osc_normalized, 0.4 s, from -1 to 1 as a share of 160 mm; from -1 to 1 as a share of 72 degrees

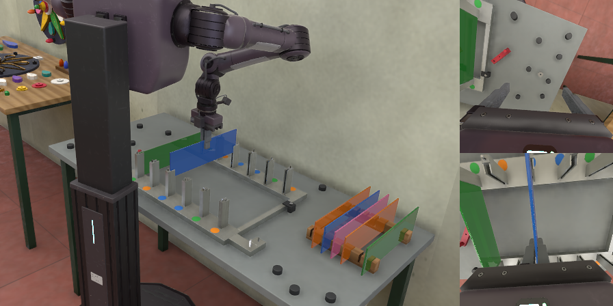R 288 -99 158, 0 0 -100, -25 -97 0, 4. L 384 358 266, 0 0 -100, 3 100 0, 110. Base. Camera -1062 -899 891, 80 42 -44, 49 -87 6

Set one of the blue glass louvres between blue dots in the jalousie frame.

[0.002, 0.003, -0.345, 0.000, 0.000, 0.000, 1.00, 0.000, 0.000, 0.000, 0.000, 0.000, 0.000, -1.00, 0.000, 0.000, 0.000]
